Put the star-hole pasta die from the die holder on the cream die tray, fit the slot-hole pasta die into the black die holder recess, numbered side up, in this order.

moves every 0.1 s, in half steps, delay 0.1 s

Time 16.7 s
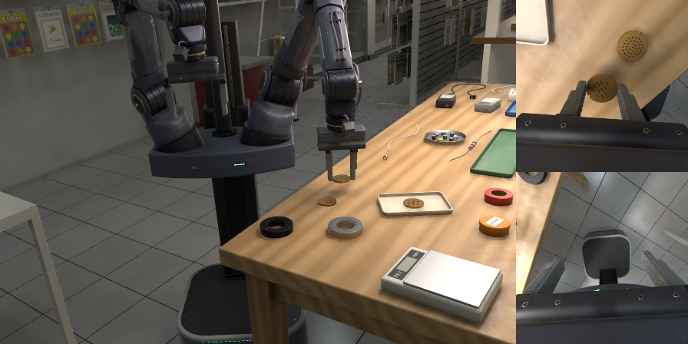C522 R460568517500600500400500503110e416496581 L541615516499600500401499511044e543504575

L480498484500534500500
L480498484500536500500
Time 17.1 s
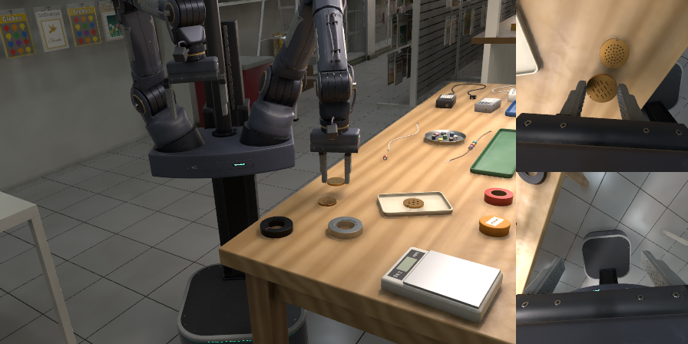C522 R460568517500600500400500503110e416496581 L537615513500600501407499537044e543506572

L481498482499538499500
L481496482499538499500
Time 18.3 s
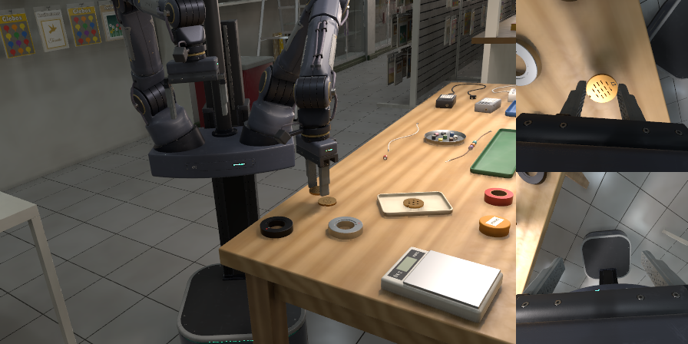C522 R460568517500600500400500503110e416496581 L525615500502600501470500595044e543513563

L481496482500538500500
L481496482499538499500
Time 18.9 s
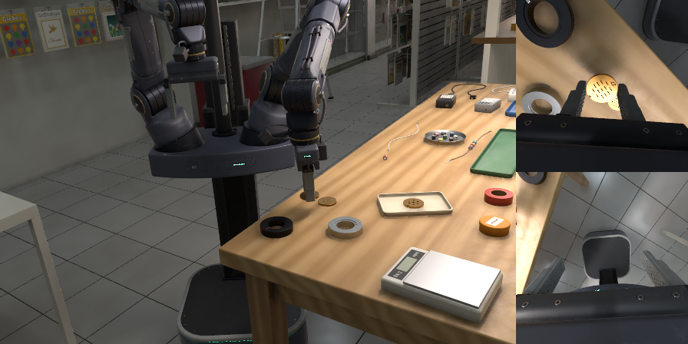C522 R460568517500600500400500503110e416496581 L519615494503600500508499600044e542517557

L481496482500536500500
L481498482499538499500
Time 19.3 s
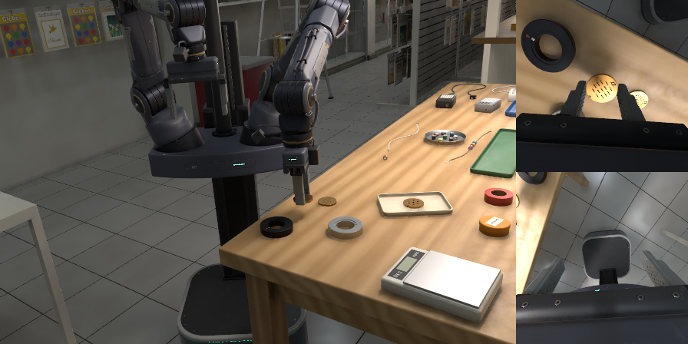C522 R460568517500600500400500503110e415496581 L515615490503600499536500593044e541519554

L480496484500538500500
L481498482500538500500
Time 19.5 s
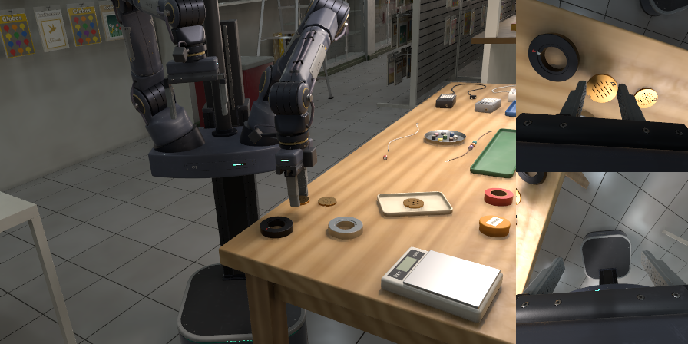C522 R460568517500600500400500503110e415496581 L512614487503600499552499585044e540521553

L481498482499536499500
L480496484497536500500
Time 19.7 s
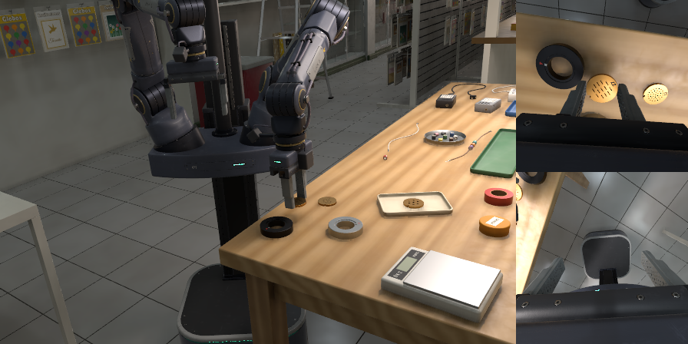C522 R460568517500600500400500503110e415496581 L511614486503600498560499580044e540522551

L480498481500538500500
L481500482500538500500
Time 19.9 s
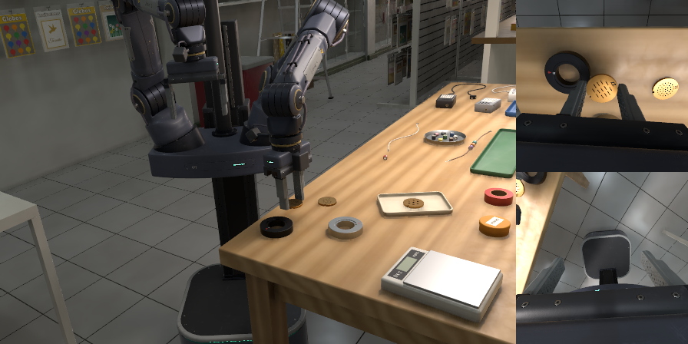C522 R460568517500600500400500503110e415496581 L508614483503600498574499568044e539524550

L480498481499536499500
L481498482499536499500
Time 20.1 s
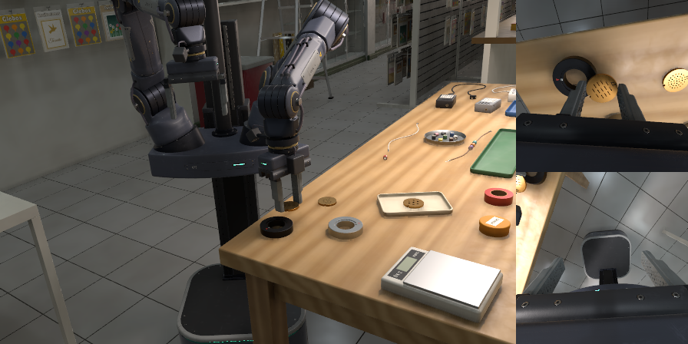C522 R460568517500600500400500503110e415496581 L506614481503600497582499557044e538525548

L480498484500538500500
L480500484499538501500
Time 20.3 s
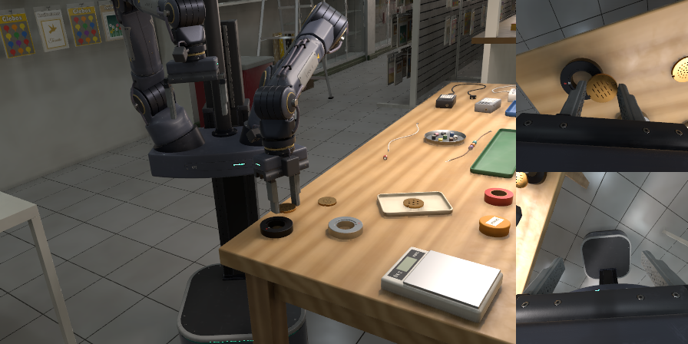C522 R460568517500600500400500503110e415496581 L505614480503600497588499547044e538527546

L481500482497536500500
L481504482497538500500
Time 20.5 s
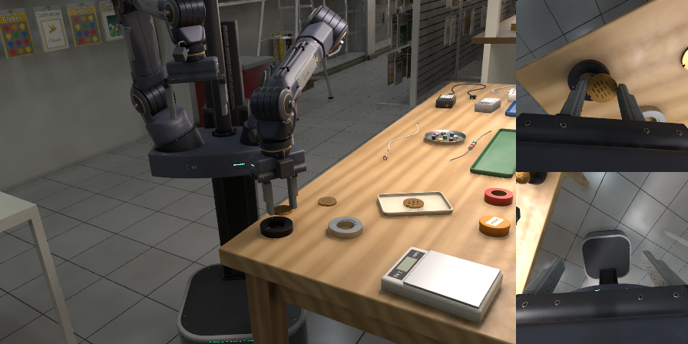C522 R460568517500600500400500503110e415496581 L503615477502600495594500535044e537529545

L481506485499536499500
L487510491500530500500
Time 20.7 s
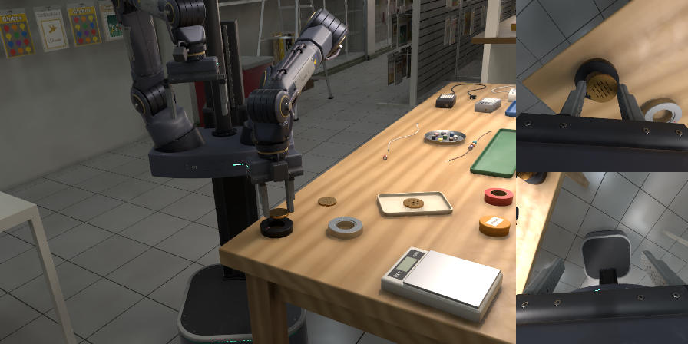C522 R460568517500600500400500503110e415496581 L501616476501600495598500522044e536531543

L493510496500524500500
hold
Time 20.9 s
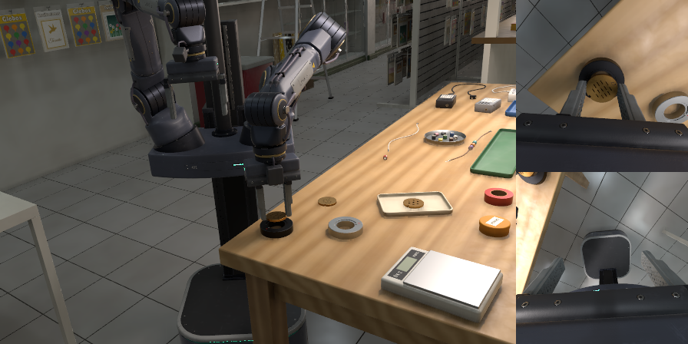C522 R460568517500600500400500503110e415496581 L500617475501600495599500512044e536533542

L499500501
hold
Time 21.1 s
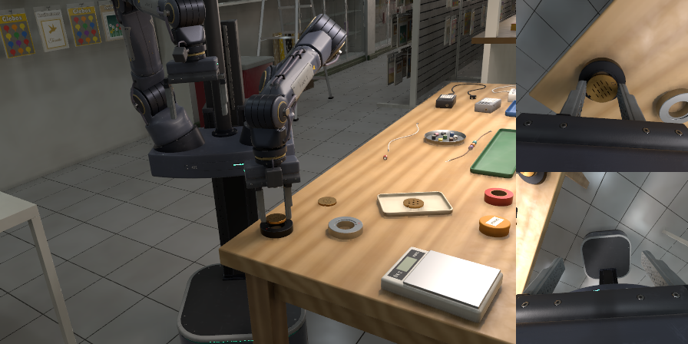C522 R460568517500600500400500503110e415496581 L500617475501600495599500511044e536533542

hold
L500506503494502500500
L500512503490502499500
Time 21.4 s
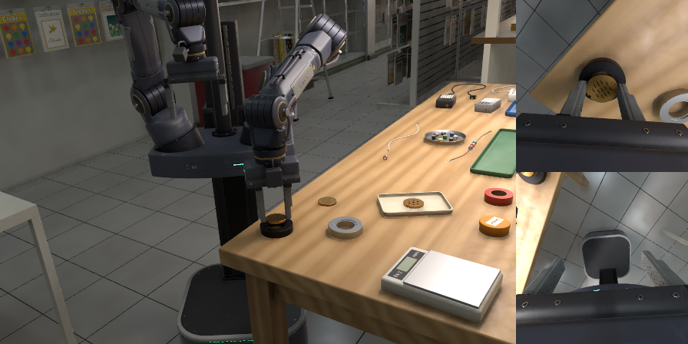C522 R460568517500600500400500503110e415496581 L500618475501600494599500511044e537532543

L500510503
L499504501
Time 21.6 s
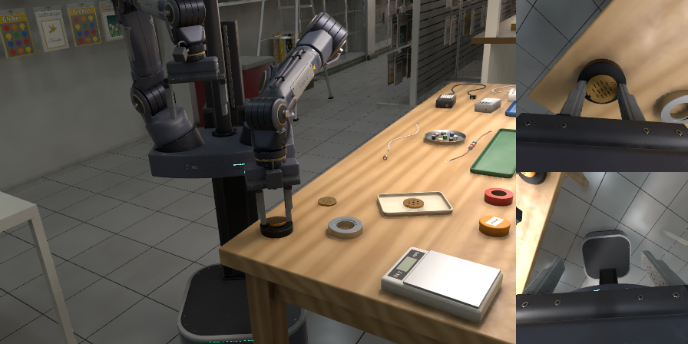C522 R460568517500600500400500503110e415496581 L500619475501600491599500510044e537532543

L499502504
L499500504
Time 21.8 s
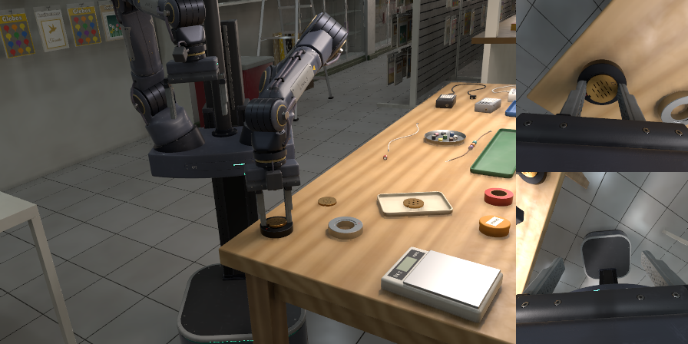C522 R460568517500600500400500503110e415496581 L500620475501600491599500510044e537532543

L499500504501500499500
L499500504506500500500
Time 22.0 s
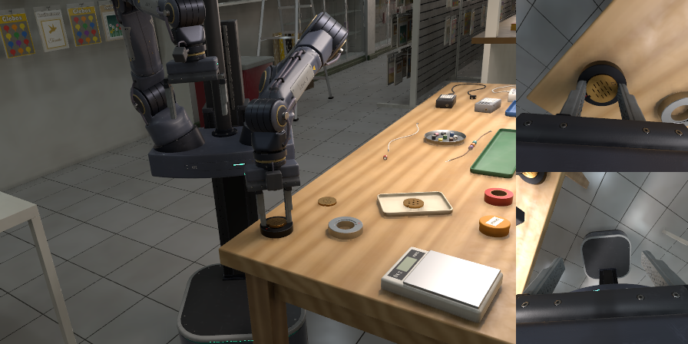C522 R460568517500600500400500503110e415496581 L500620475501600491599500510044e537532543

L499500504507500501500
L500500503509500503500
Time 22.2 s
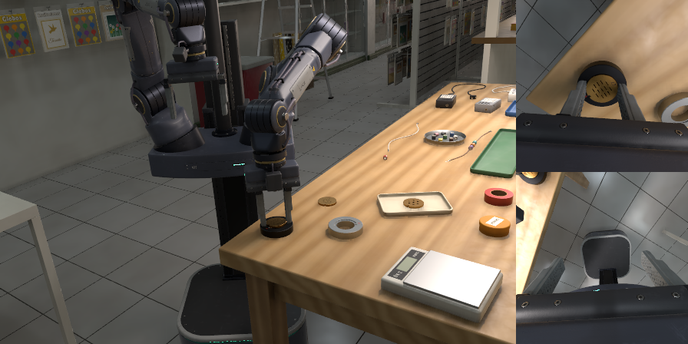C522 R460568517500600500400500503110e415496581 L500620475501600494599500510044e537533542

L499500501508500500500
L499500501506500500500
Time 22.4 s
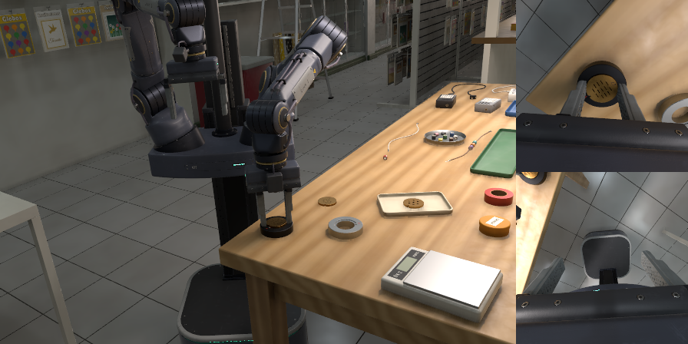C522 R460568517500600500400500503110e415496581 L500620475501600498599500510044e536534541

L499500501503500500500
hold
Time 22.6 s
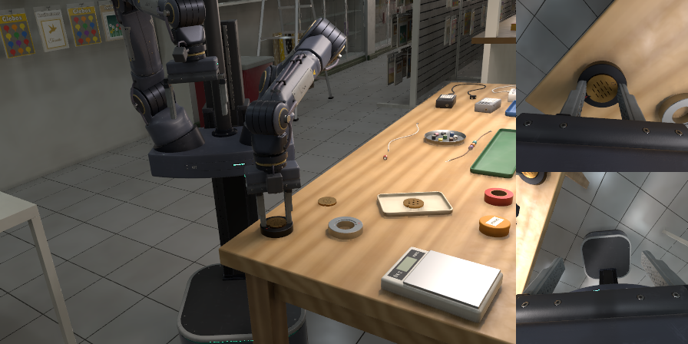C522 R460568517500600500400500503110e415496581 L500620475500600499599500510044e536535541

hold
L499500501500500500510
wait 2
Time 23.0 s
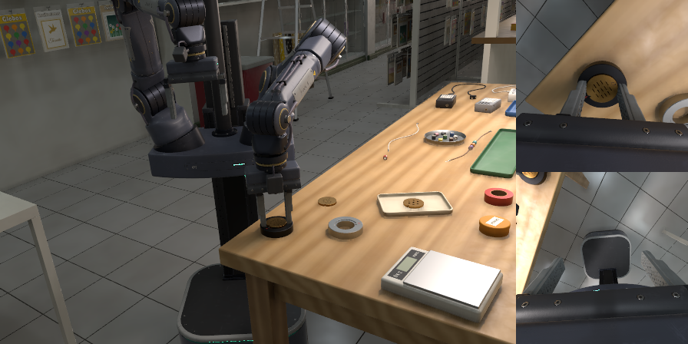C522 R460568517500600500400500503110e415496581 L500620475500600499599500510044e536535541

hold
hold
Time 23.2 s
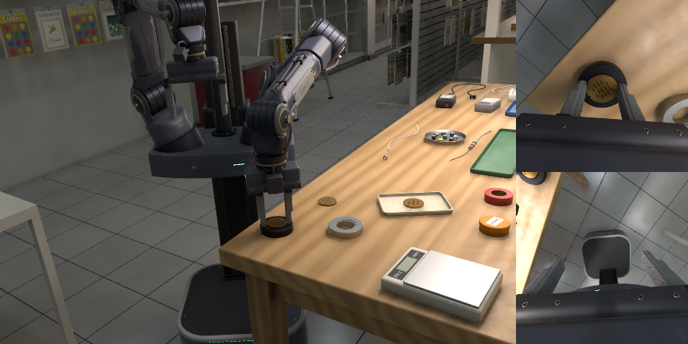C522 R460568517500600500400500503110e415496581 L500620475500600499599500510054e536535541

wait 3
L500486503
L500470503
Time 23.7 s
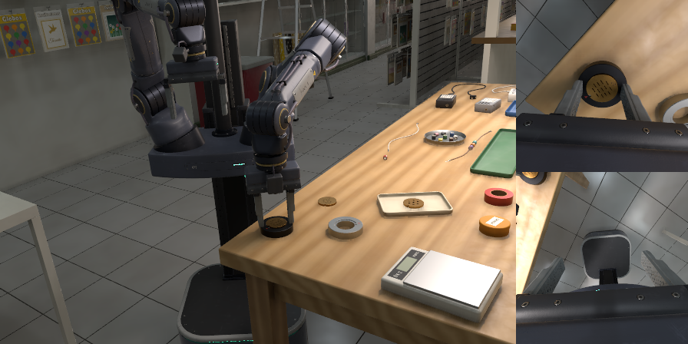C522 R460568517500600500400500503110e415496581 L500620475500600499599500510054e536535541

L499450507
L499436513
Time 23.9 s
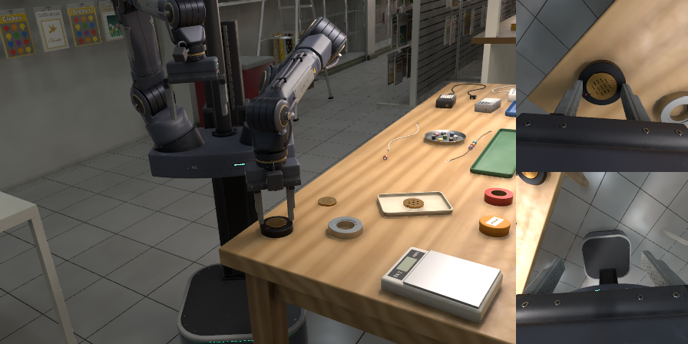C522 R460568517500600500400500503110e415496581 L500616475500600499599500510054e536532542

L501432523e509472522
L501434528
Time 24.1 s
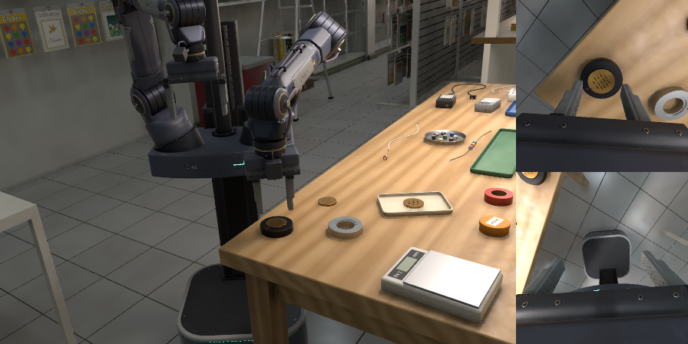C522 R460568517500600500400500503110e415496581 L500609477500600499599500510054e537529545

L502444530
L500454527
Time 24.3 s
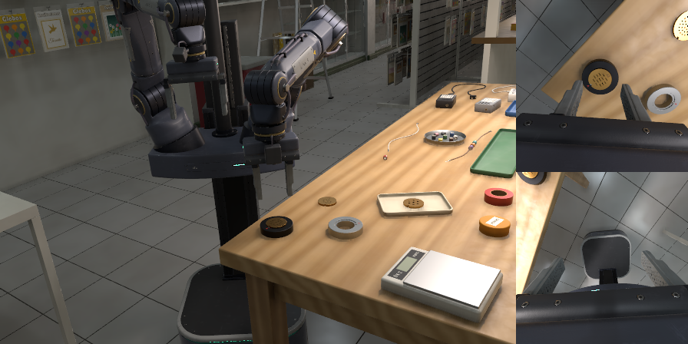C522 R460568517500600500400500503110e415497581 L501602480500600499599500510054e538525548

L499474518
hold
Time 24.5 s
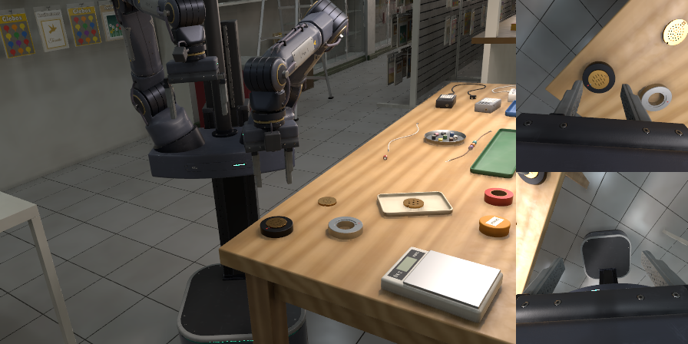C522 R460568517500600500400500503110e415497581 L501598483500600498599500510054e539523550

hold
hold
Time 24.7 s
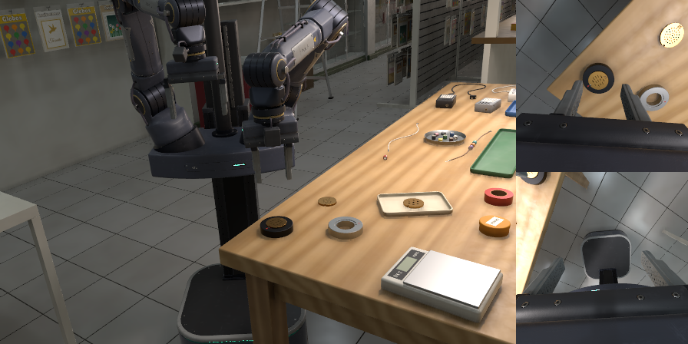C522 R460568517500600500400500503110e415497581 L501598483500600499599500510054e539523550

hold
hold
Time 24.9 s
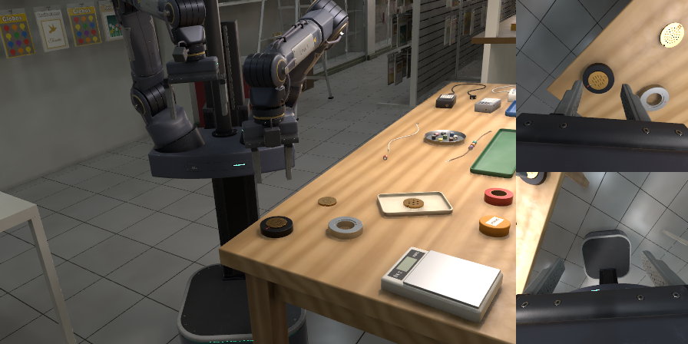C522 R460568517500600500400500503110e415497581 L501598483500600499599500510054e539523550

hold
hold
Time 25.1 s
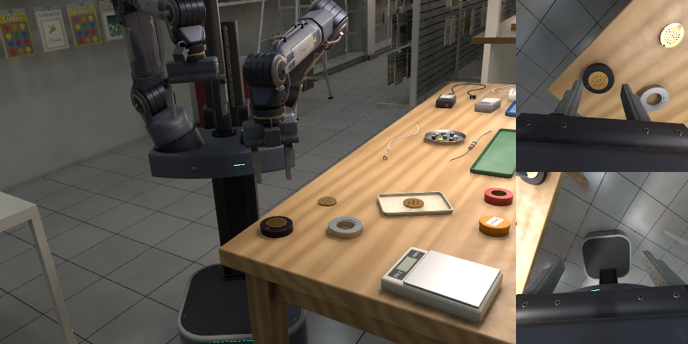C522 R460568517500600500400500503110e415497581 L501598483500600499599500510054e539523550

hold
hold
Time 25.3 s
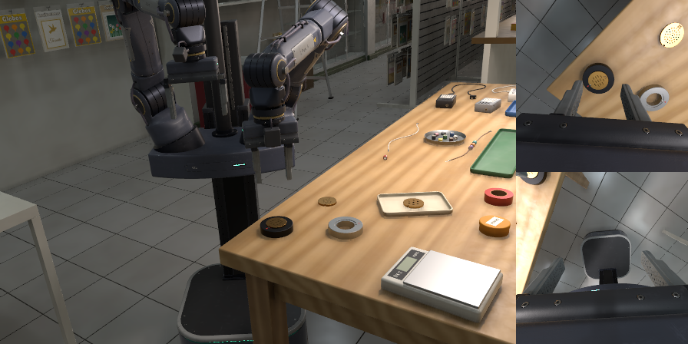C522 R460568517500600500400500503110e415497581 L501598483500600499599500510054e539523550

done
